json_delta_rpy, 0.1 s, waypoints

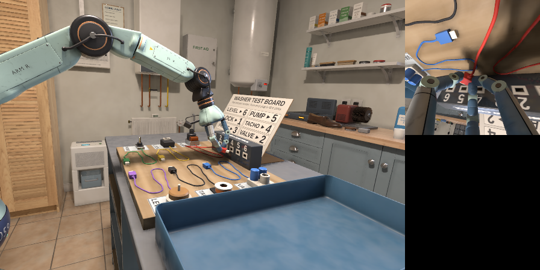R 685 -18 909, 30 -26 -92, 69 72 2, 9, tips 0 -26 146, 5 3 145, -4 3 145. Base. Camera 278 -703 1116, 42 88 -21, 90 -42 5

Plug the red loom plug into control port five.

{"arm": {"position": {"x": -2.0, "y": -7.5, "z": -1.2}, "rotation": {"roll": 0.4, "pitch": -0.7, "yaw": 8.5}, "grip": 0.21, "thumb": {"thumb_x": 0.0, "thumb_y": 29.8, "thumb_z": -16.4}, "index": {"index_x": -32.5, "index_y": -19.0, "index_z": -32.9}, "middle": {"middle_x": 32.3, "middle_y": -19.2, "middle_z": -33.4}}, "base": {"forward": -0.3, "left": -0.4, "turn_left": 0.0}}
